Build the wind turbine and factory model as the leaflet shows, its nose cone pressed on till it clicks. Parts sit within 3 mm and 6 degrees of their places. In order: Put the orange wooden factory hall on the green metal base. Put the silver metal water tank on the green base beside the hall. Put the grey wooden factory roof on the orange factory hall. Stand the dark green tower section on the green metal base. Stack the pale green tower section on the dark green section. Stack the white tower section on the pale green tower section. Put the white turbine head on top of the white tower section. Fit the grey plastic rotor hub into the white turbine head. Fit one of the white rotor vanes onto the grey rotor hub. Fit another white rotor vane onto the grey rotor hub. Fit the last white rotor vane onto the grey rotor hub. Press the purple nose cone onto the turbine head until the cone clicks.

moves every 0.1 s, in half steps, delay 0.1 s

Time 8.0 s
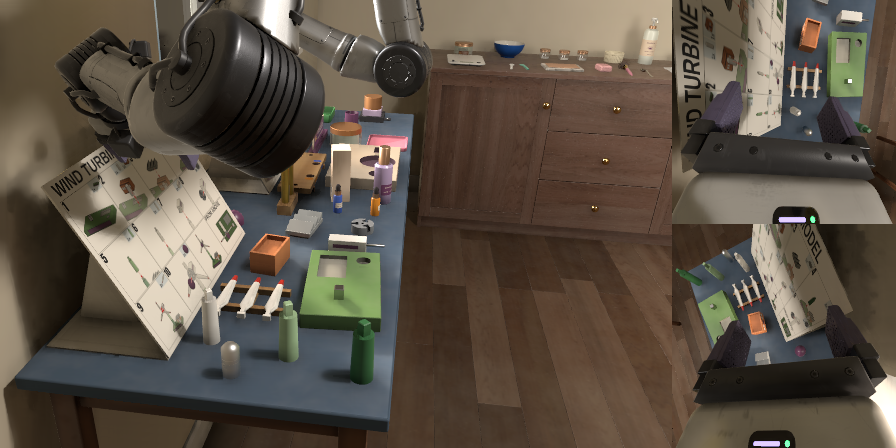C526 R449566538471565430408501539094e539561548 L442577460515577562597500476094e481531366

B499512462
B498510468
B498507475
B499505481
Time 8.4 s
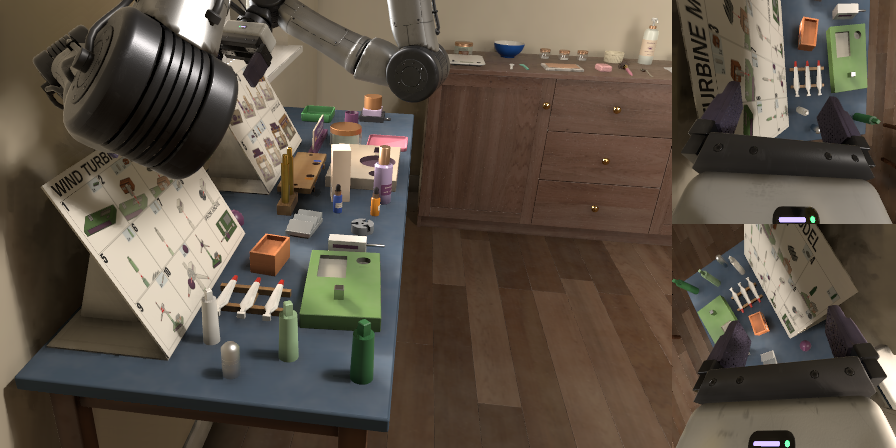C526 R454566540463565433413500549094e543561541 L438577463522577560594500466094e469531365

B500504487
B500502493
hold
hold
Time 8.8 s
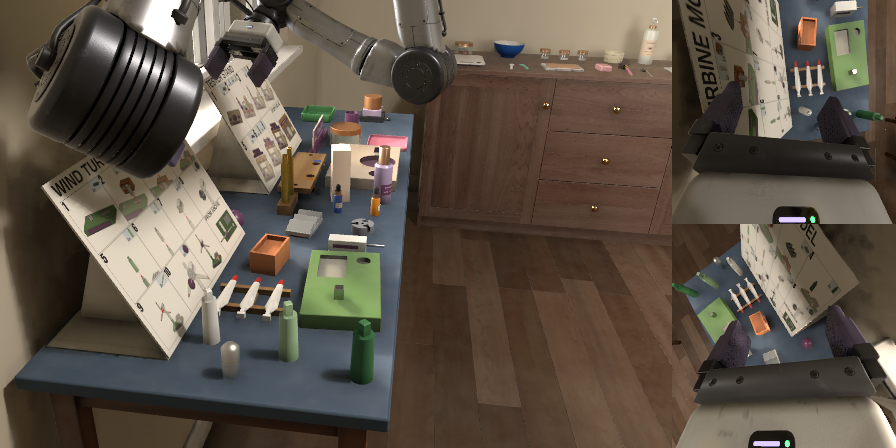C526 R455566540461565435414500552094e544561539 L437577464524577560593500463094e465531366

hold
hold
hold
L503504502501508506500
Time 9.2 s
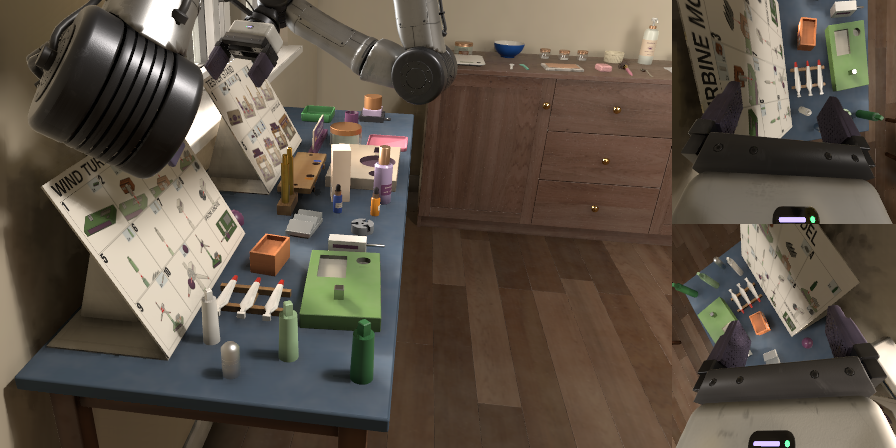C526 R455566540461565435414500551094e544561539 L437577464523577560593500463094e466531366

L505508506500516513500
L509510512501524518500
L510512513503530522500
L512514514502532524500
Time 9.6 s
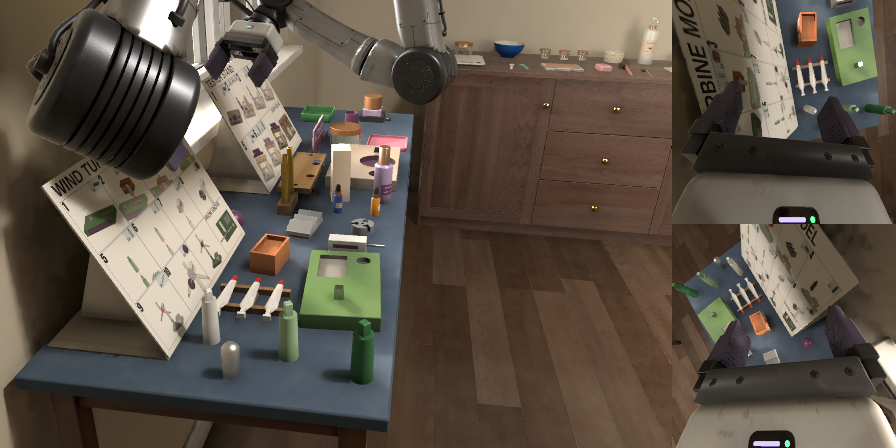C526 R455566540461565435414500551094e544561539 L439578466523579557587509452094e464533367

L512514514502532524500
L512512514502532524500
L512514511500532523500
L510514513502532521500
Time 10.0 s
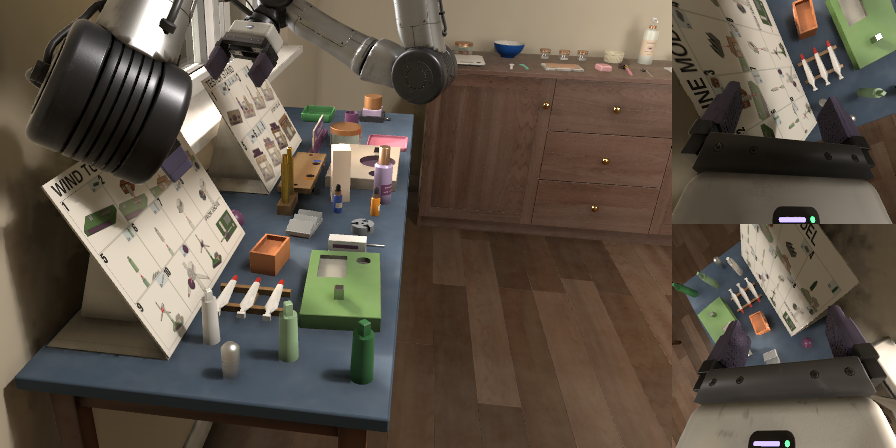C526 R455566540461565435414500551094e544561539 L441581469522582553570524433094e462535369

L512514514502534521500
L512514514503534522500
L510514513503534522500
L510514513502532521500
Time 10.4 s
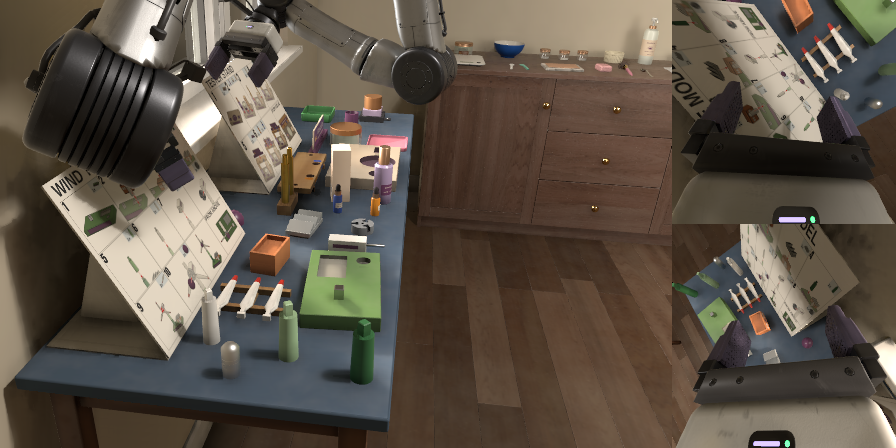C526 R455566540461565435414500551094e544561539 L444584471521584549547535419094e460537372

L510514513500532523500
L512514514500534523500
L512514514502534521500
L512514514500534520500
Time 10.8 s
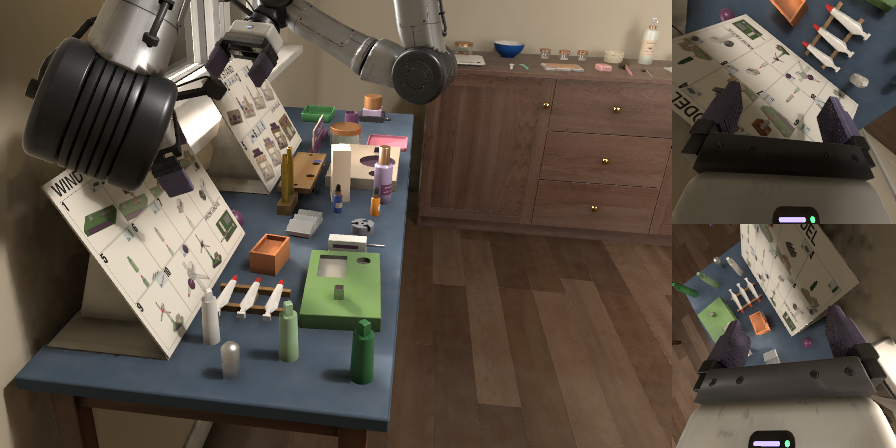C526 R455566540461565435414500551094e544561539 L446587474519587545520541411094e458539375

L510514513500534520500
L510514513500534520500
L510514513502534521500
L512514514500534520500
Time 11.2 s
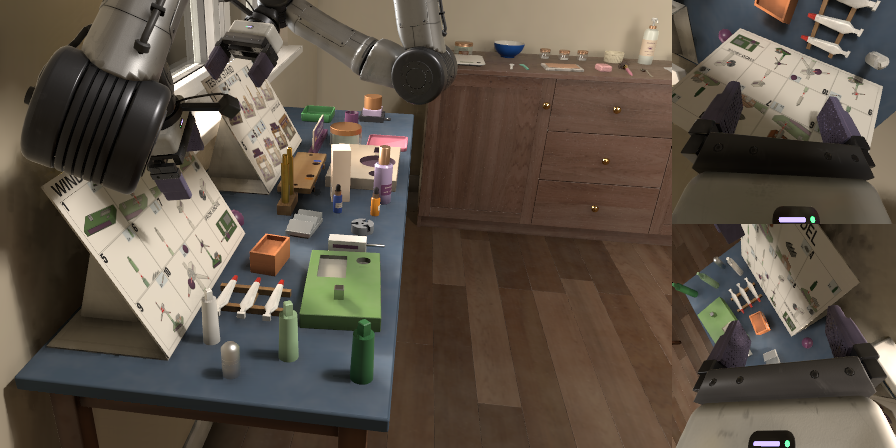C526 R455566540461565435414500551094e544561539 L448590477516590541492542410094e456541379

L512512514500534520500
L510512513500534520500
L512514514501536518500
L512514514501536518500
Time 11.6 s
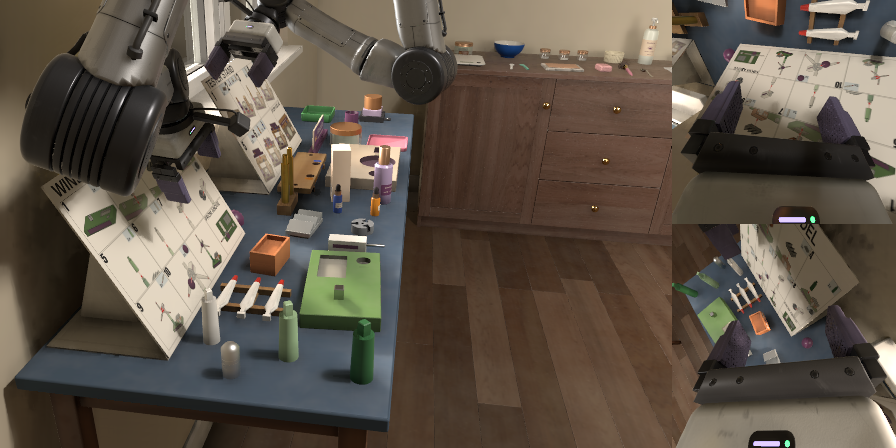C526 R455566540461565435414500551094e544561539 L451593480513592537464539416094e454543382

L510514513498534519500
L510514513497534520500
L509514514498534519500
L511514516498536519500
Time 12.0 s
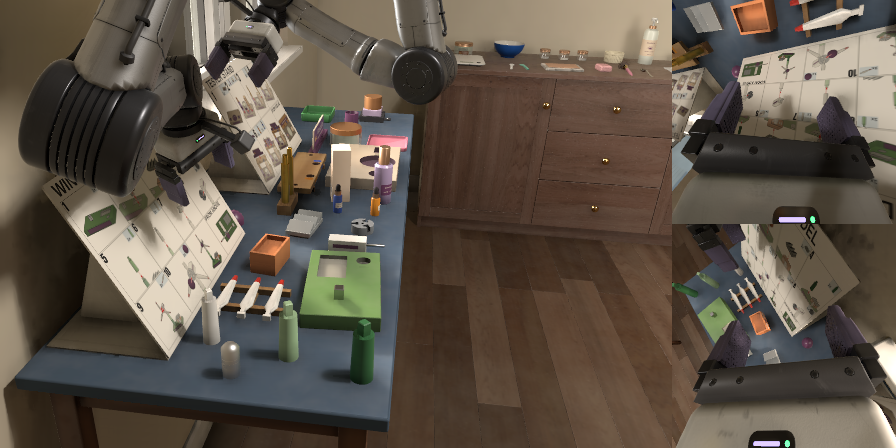C526 R455566540461565435414500551094e544561539 L453596483509594534438532428094e452545386

L510514513498536519500
L512512514498534519500
L510512513498534519500
L510514513497536518500
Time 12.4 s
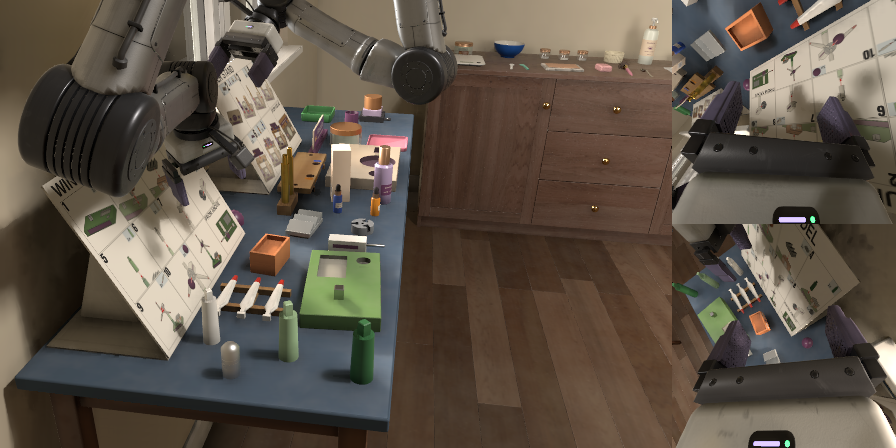C526 R455566540461565435414500551094e544561539 L455599486504595531418521446094e449547390

L509514514496536519500
L511514516496534519500
L512512514497534518500e482506524
L510512513497536518500
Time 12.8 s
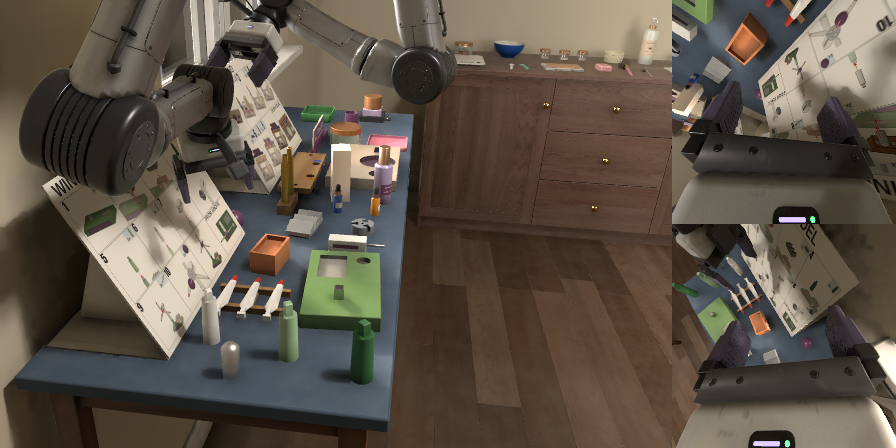C526 R455566540461565435414500551094e544561539 L457602489498596528405508468094e447548396

L508512513496536519500
L512514514494534518500
L512514514494534518500
L509514514494536518500
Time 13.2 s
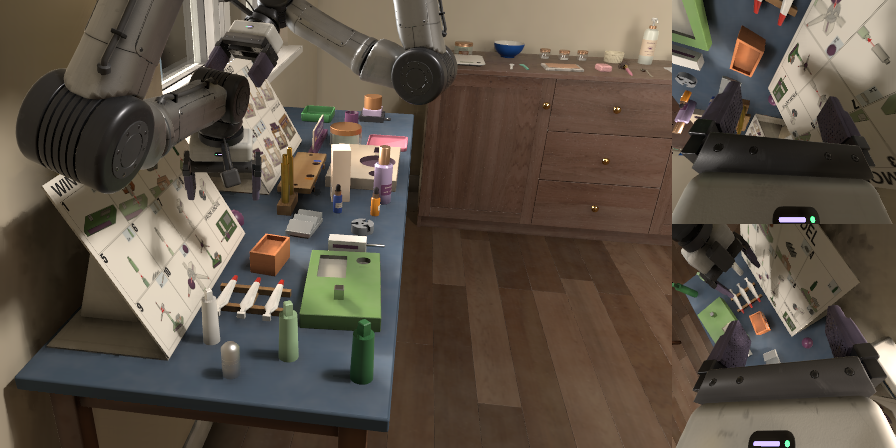C526 R455566540461565435414500551094e544561539 L460604492493596526400494494094e444550401

L509512514493536520500
L509512514493534520500
L510514513492534517500
L510514513492534517500
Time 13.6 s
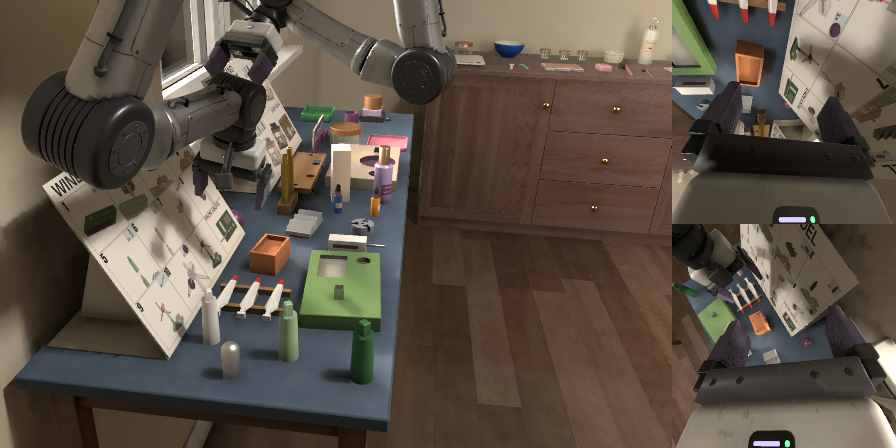C526 R455566540461565435414500551094e544561539 L462607494486596524404481520094e442551407

L509512514491534518500
L511512516491534518500
L509512514491532518500
L507508508494520511500e489500524
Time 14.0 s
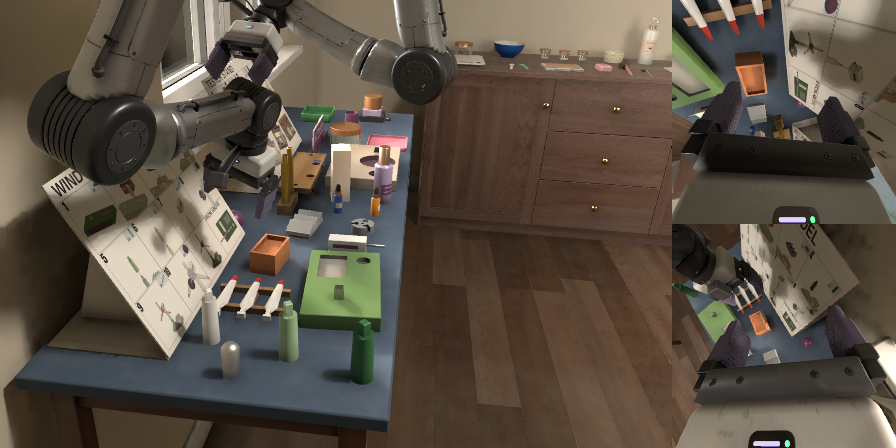C526 R455566540461565435414500551094e544561539 L464610497479595523415471544094e441553414

L503502502498508503500
hold
L500500500
L499500502499502502500
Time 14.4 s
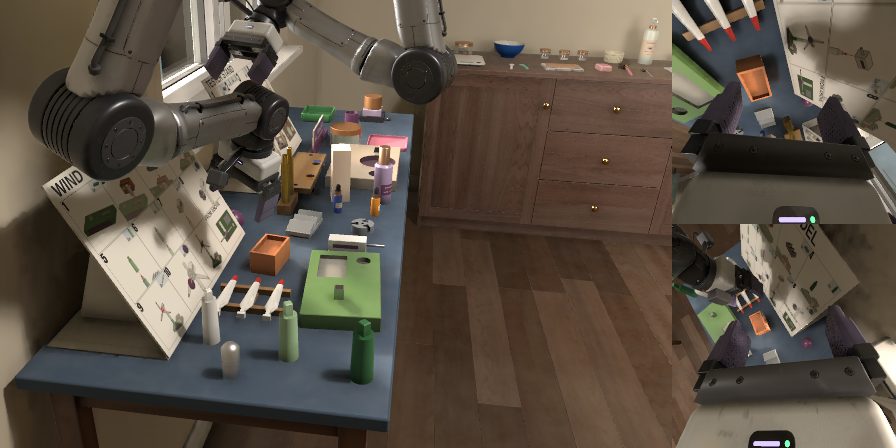C526 R455566540461565435414500551094e544561539 L464611498478595522419469550094e439552415

L502506507496514509500
L509510512492526514500
L512512514490532517500
L509512514488534519500
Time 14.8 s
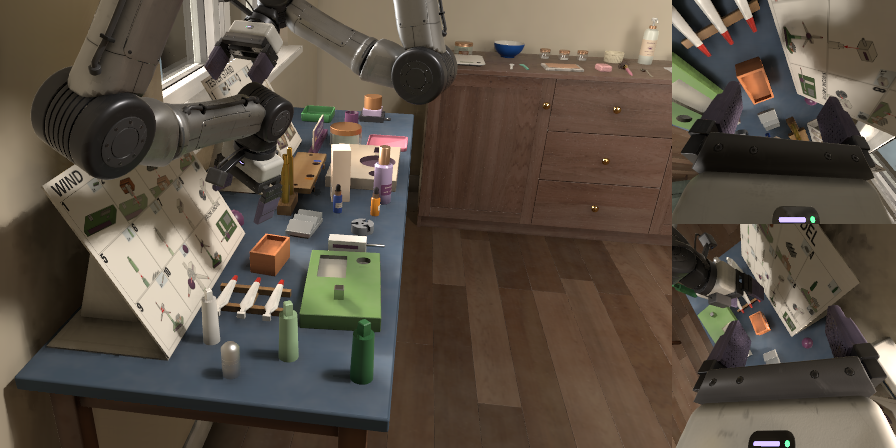C526 R455566540461565435414500551094e544561539 L465612500474594522428466560094e439553420

L509512514487534520500
L509512514487532520500
L510512513486532519500
L510512513486532519500
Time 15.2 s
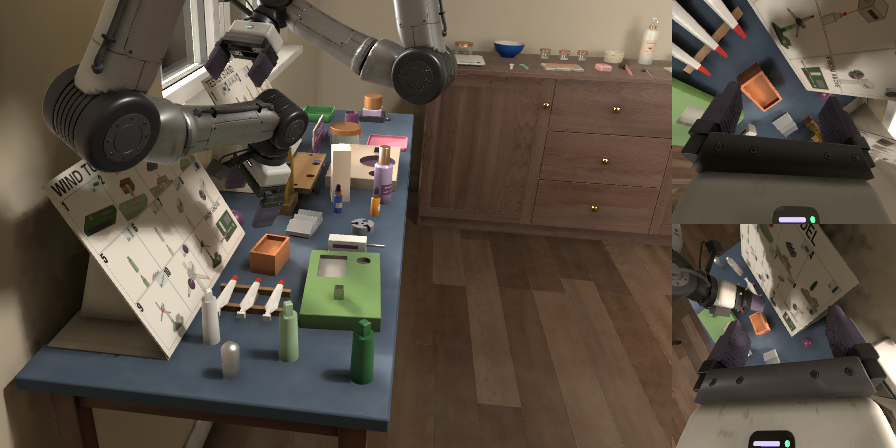C526 R455566540461565435414500551094e544561539 L467615503465591521450463578094e438554428

L509512514486532519500
L511512516486532519500
L509512514484530518500
L509512514484530518500e500498547
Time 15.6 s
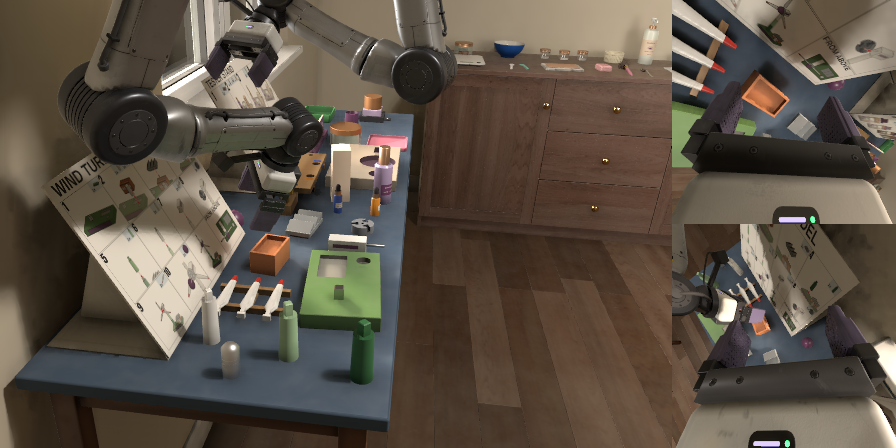C526 R455566540461565435414500551094e544561539 L469617505457588520475467591094e439554437

L508514513483530520500
L508514513482530521500
L509514512480528520500
L507514510480528520500
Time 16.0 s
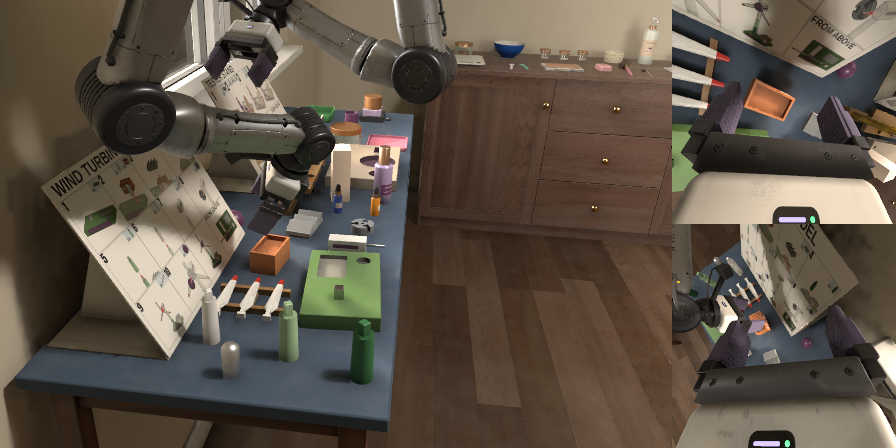C526 R455566540461565435414500551094e544561539 L471620508449584519500477597094e440554447

L504516508480526520500
L505516506478524519500
L504516505481520516500
L502512501485516514500e516504515
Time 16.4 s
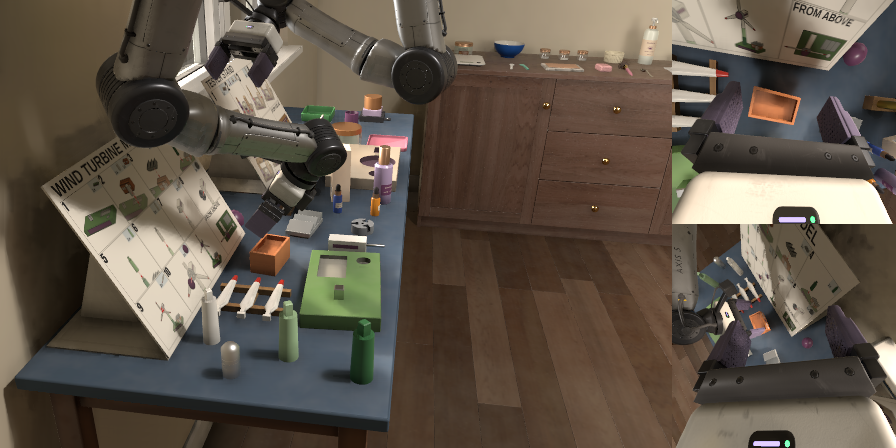C526 R455566540461565435414500551094e544561539 L472623510441579517520494598094e443554454

L500508500491510508500e510504503
hold
hold
hold
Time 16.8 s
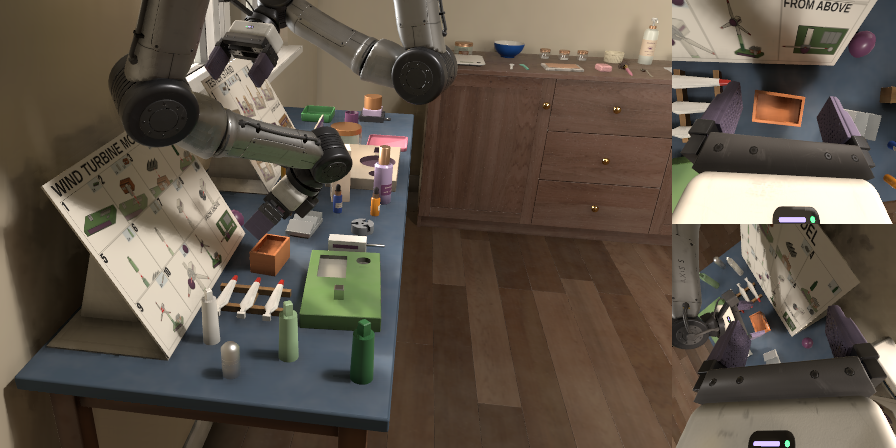C526 R455566540461565435414500551094e544561539 L472625510438576517526500597094e445555454

hold
L498510499
L498522499
L500536500
L500542500
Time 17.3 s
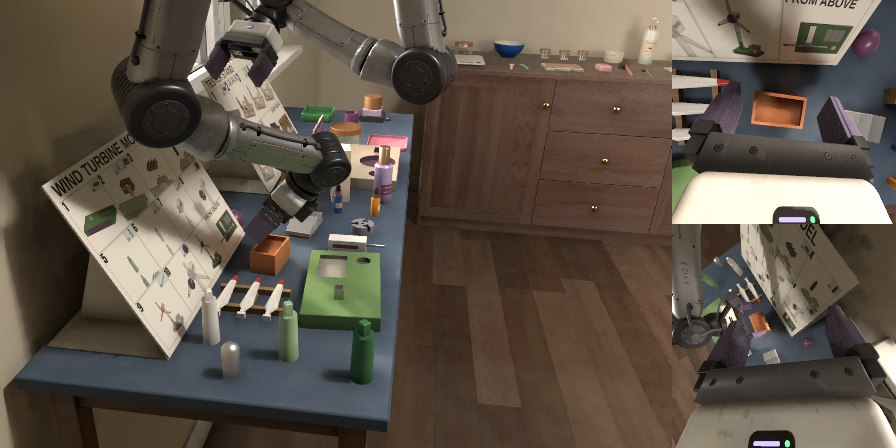C526 R455566540461565435414500551094e544561539 L472629510438576517526500597094e447555454

L500546500
L500544500
L500536500
L500526500
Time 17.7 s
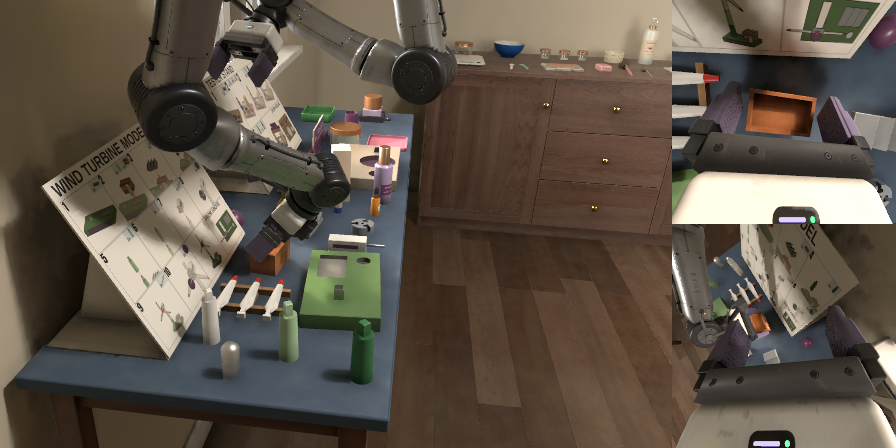C526 R455566540461565435414500551094e544561539 L472638510438576517526500597094e451557455

L500514500e512504494
hold
hold
hold
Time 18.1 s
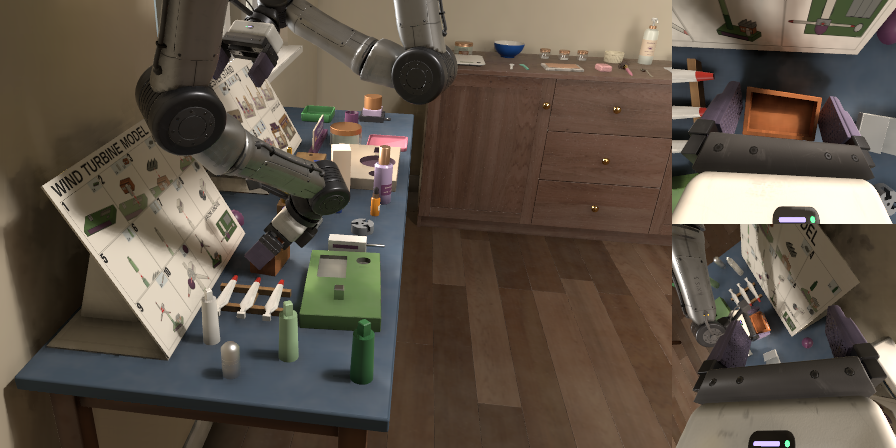C526 R455566540461565435414500551094e544561539 L472640510438577517526500597094e453558455

L500500500500500500475
hold
hold
hold
hold
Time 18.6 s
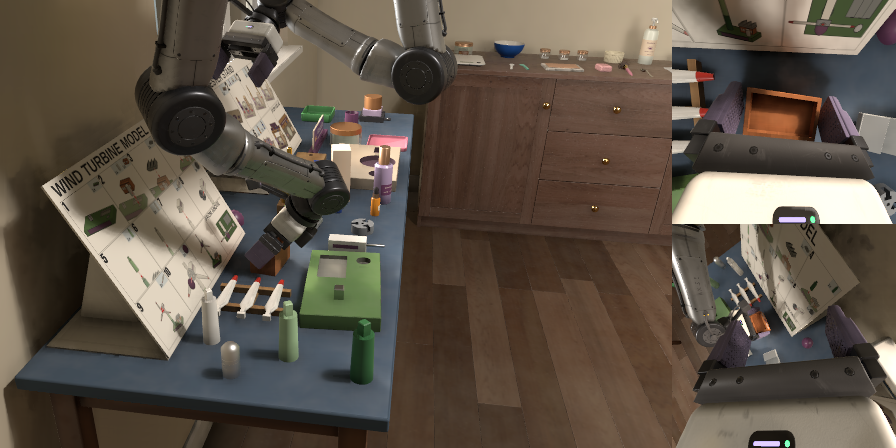C526 R455566540461565435414500551094e544561539 L472640510438577517526500597083e453558455

hold
L500496500500500500490
L500480500501500498490
L500464500502498497500
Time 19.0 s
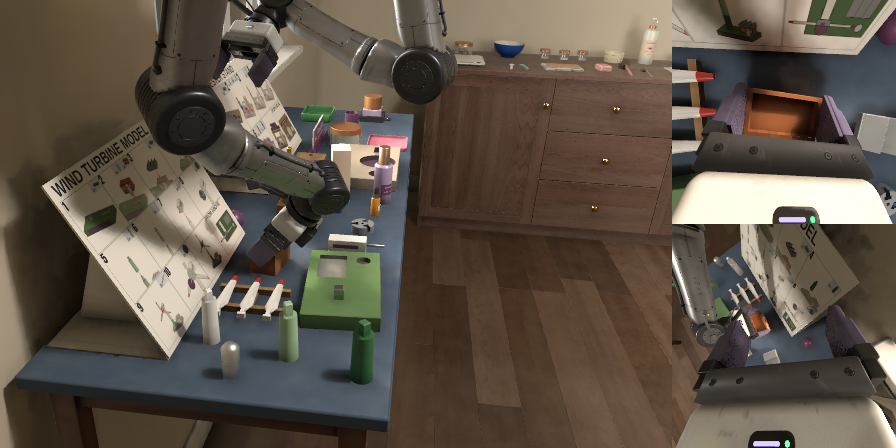C526 R455566540461565435414500551094e544561539 L472639510438577517526500597080e452557454

L500466500508488489500
L504476498512480481500
L507484498515474476500
L507486498515472476500
